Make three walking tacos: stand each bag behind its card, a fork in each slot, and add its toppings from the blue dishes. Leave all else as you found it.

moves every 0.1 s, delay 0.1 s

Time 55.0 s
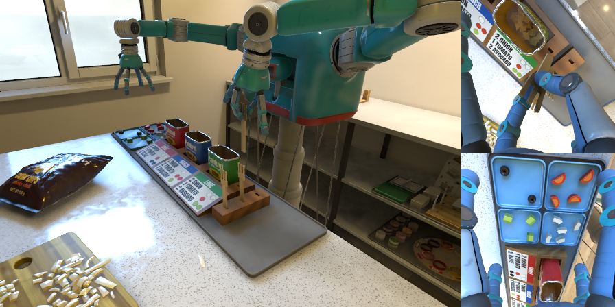C524 R408561536500600500600500490126t500427623i572500623m500572623r428500623e444511598 L506550423485597520581501558000t500505623i578500621m500492623r419500620e584490383

L468499542500500501500e452494511
L468499543e451493516
L468499543500500501500
L468498542500500501500
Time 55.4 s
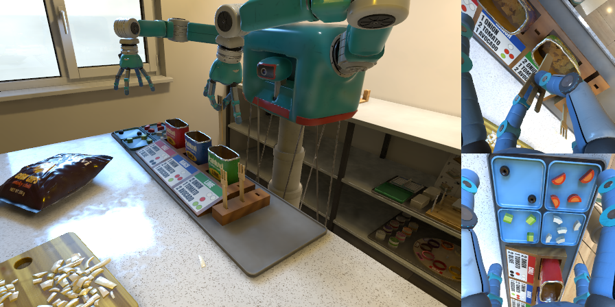C524 R408561536500600500600500490126t500427623i572500623m500572623r428500623e444511598 L492550442484597520581501558000t500505623i576500621m500492623r418500620e561487389

L468498542
L468498542e457498529
L468499543499501501500e460496533
L469500542
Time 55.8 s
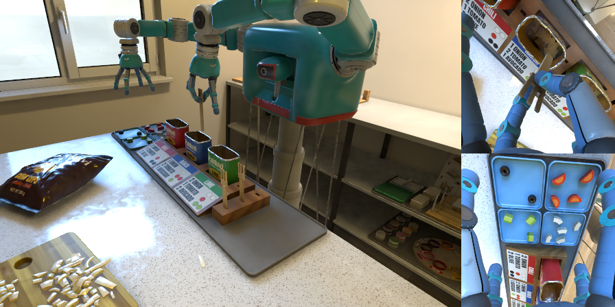C524 R408561536500600500600500490126t500427623i572500623m500572623r428500623e444511598 L477550461484597520581501558000t500505623i576500621m500492623r418500619e541487400

L471509539500500502500
L475519534
L485533521
L494542509
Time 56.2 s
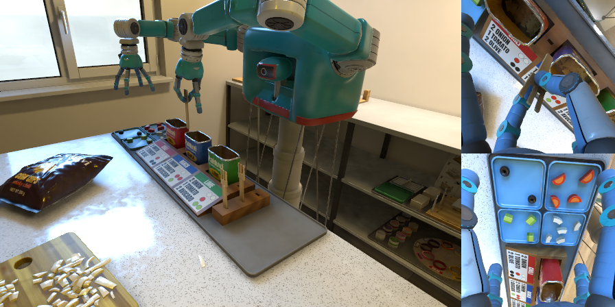C524 R408561536500600500600500490126t500427623i572500623m500572623r428500623e444511598 L465557477483597519582503558000t500505623i576500621m500492623r418500619e526489414

L500538502
L501528500
L501514501
L501503501
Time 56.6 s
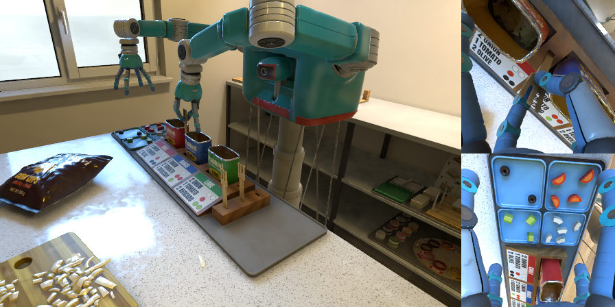C524 R408561536500600500600500490126t500427623i572500623m500572623r428500623e444511598 L465572478483597520581503558000t500505623i576500621m500492623r418500619e522498417

hold
hold
hold
L502500501
L502503501
